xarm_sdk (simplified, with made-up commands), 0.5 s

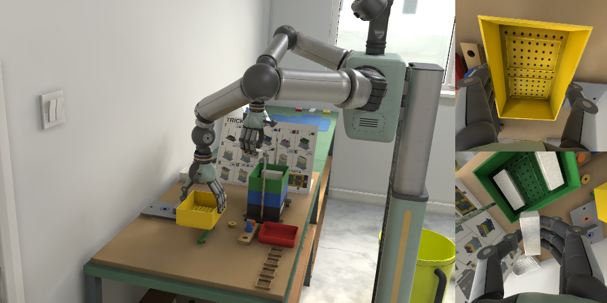R 446 17 243, 1 2 -100, 41 91 2, 24, tips 0 -21 144, 23 21 146, 0 21 146, -23 21 146. L 546 313 123, -1 0 -100, 100 3 -1, 114, tips 0 66 146, 23 -66 148, 0 -66 148, -23 -66 147. Base. Camera 90 1653 739, 26 -92 -29, -96 -28 4
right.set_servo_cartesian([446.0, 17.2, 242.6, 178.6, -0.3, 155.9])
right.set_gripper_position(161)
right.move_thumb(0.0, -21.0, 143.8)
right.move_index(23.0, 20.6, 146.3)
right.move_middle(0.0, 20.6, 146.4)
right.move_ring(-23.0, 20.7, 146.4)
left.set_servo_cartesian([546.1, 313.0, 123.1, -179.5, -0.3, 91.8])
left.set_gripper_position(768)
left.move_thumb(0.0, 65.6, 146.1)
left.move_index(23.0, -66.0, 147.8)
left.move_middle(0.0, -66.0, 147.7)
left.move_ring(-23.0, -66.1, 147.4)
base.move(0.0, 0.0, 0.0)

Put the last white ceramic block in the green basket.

right.set_servo_cartesian([375.7, 46.9, 247.4, 178.3, -0.1, 174.7])
right.set_gripper_position(62)
right.move_thumb(0.0, 2.1, 133.8)
right.move_index(23.0, 6.6, 141.4)
right.move_middle(0.0, 5.7, 141.4)
right.move_ring(-23.0, 5.8, 141.4)
left.set_servo_cartesian([546.0, 312.9, 123.8, -179.5, -0.3, 91.8])
left.set_gripper_position(668)
left.move_thumb(0.0, 22.4, 146.3)
left.move_index(23.0, -42.1, 151.1)
left.move_middle(0.0, -42.2, 151.1)
left.move_ring(-23.0, -40.4, 150.5)
base.move(-0.1, 0.0, 0.0)
